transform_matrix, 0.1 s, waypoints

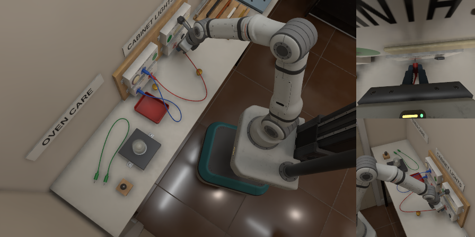R 551 -266 55, 41 -13 -90, -31 -95 -1, 13. Base. Camera 440 406 1036, 2 -32 -95, -96 -26 6
matrix: 0.857 -0.313 0.410 0.551 -0.286 -0.950 -0.126 -0.266 0.429 -0.009 -0.903 0.055; gripper: 0.013
base: 0.000 0.000 0.000

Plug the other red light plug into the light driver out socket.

matrix: 0.855 -0.314 0.414 0.555 -0.286 -0.949 -0.129 -0.267 0.433 -0.008 -0.901 0.055; gripper: 0.000
base: 0.000 0.000 -0.001
